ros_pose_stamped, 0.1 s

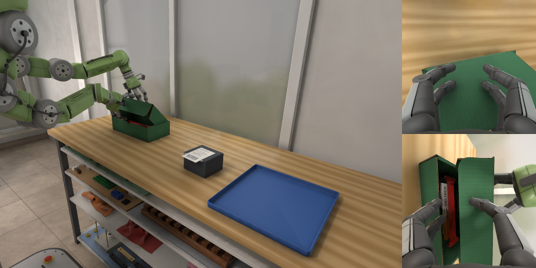R 612 33 153, 83 31 -47, 49 1 87, 51, tips 19 -58 147, 18 8 145, -18 66 148, -18 -56 146. L 728 51 150, 24 -28 -93, -21 -95 23, 50, tips 19 33 147, 18 -33 147, -18 -34 147, -18 33 147. Base. Camera -180 -1052 508, 75 56 -36, 61 -79 3
right_pose: {position: {x: 0.6115, y: 0.0327, z: 0.1525}, orientation: {x: 0.544, y: 0.662, z: 0.446, w: 0.260}}
right_gripper: {position: 0.0507}
right_thumb: {thumb_x: 0.0186, thumb_y: -0.0584, thumb_z: 0.1469}
right_index: {index_x: 0.0184, index_y: 0.0084, index_z: 0.1455}
right_middle: {middle_x: -0.0184, middle_y: 0.0660, middle_z: 0.1475}
right_ring: {ring_x: -0.0184, ring_y: -0.0561, ring_z: 0.1464}
left_pose: {position: {x: 0.7280, y: 0.0507, z: 0.1504}, orientation: {x: 0.979, y: -0.089, z: 0.132, w: 0.129}}
left_gripper: {position: 0.0497}
left_thumb: {thumb_x: 0.0188, thumb_y: 0.0330, thumb_z: 0.1465}
left_index: {index_x: 0.0184, index_y: -0.0327, index_z: 0.1467}
left_middle: {middle_x: -0.0184, middle_y: -0.0337, middle_z: 0.1469}
left_ring: {ring_x: -0.0184, ring_y: 0.0330, ring_z: 0.1466}
base: {forward: 0.0000, left: 0.0000, turn_left: 0.000}

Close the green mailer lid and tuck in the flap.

right_pose: {position: {x: 0.6128, y: 0.0314, z: 0.1445}, orientation: {x: 0.585, y: 0.651, z: 0.391, w: 0.284}}
right_gripper: {position: 0.0509}
right_index: {index_x: 0.0184, index_y: 0.0080, index_z: 0.1460}
right_middle: {middle_x: -0.0184, middle_y: 0.0657, middle_z: 0.1478}
right_ring: {ring_x: -0.0184, ring_y: -0.0556, ring_z: 0.1467}
left_pose: {position: {x: 0.7258, y: 0.0512, z: 0.1461}, orientation: {x: 0.980, y: -0.090, z: 0.132, w: 0.120}}
left_gripper: {position: 0.0498}
left_thumb: {thumb_x: 0.0188, thumb_y: 0.0331, thumb_z: 0.1465}
left_index: {index_x: 0.0184, index_y: -0.0328, index_z: 0.1466}
left_middle: {middle_x: -0.0184, middle_y: -0.0327, middle_z: 0.1468}
left_ring: {ring_x: -0.0184, ring_y: 0.0329, ring_z: 0.1467}
base: {forward: 0.0001, left: 0.0000, turn_left: 0.000}
